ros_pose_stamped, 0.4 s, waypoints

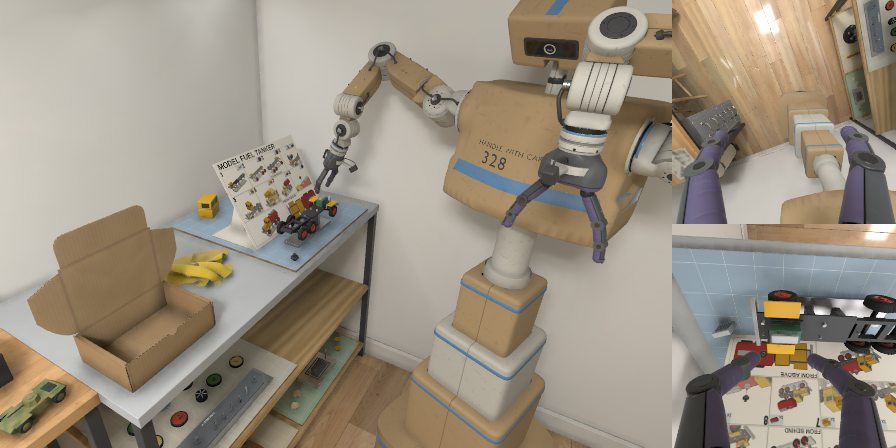R 172 -629 152, 12 -34 -93, 94 35 -1, 54, tips 0 -36 146, 0 35 146. L 364 188 378, 0 0 -100, 0 -100 0, 126, tips 0 75 146, 0 -74 147. Base. Camera 1023 381 690, -60 -66 -46, -75 66 3
right_pose: {position: {x: 0.1724, y: -0.6292, z: 0.1520}, orientation: {x: 0.561, y: 0.808, z: -0.108, w: 0.147}}
right_gripper: {position: 0.0540}
right_thumb: {thumb_x: 0.0000, thumb_y: -0.0356, thumb_z: 0.1457}
right_index: {index_x: 0.0000, index_y: 0.0350, index_z: 0.1463}
left_pose: {position: {x: 0.3642, y: 0.1879, z: 0.3779}, orientation: {x: -1.000, y: 0.000, z: 0.001, w: 0.000}}
left_gripper: {position: 0.1261}
left_thumb: {thumb_x: 0.0000, thumb_y: 0.0746, thumb_z: 0.1460}
left_index: {index_x: 0.0000, index_y: -0.0740, index_z: 0.1466}
base: {forward: 0.0000, left: 0.0000, turn_left: 0.000}

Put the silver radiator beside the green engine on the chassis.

right_pose: {position: {x: 0.0648, y: -0.7236, z: 0.0895}, orientation: {x: 0.447, y: 0.895, z: -0.001, w: 0.001}}
right_gripper: {position: 0.0545}
right_thumb: {thumb_x: 0.0000, thumb_y: -0.0354, thumb_z: 0.1457}
right_index: {index_x: 0.0000, index_y: 0.0353, index_z: 0.1463}
left_pose: {position: {x: 0.3643, y: 0.1878, z: 0.3778}, orientation: {x: -1.000, y: 0.000, z: 0.001, w: 0.000}}
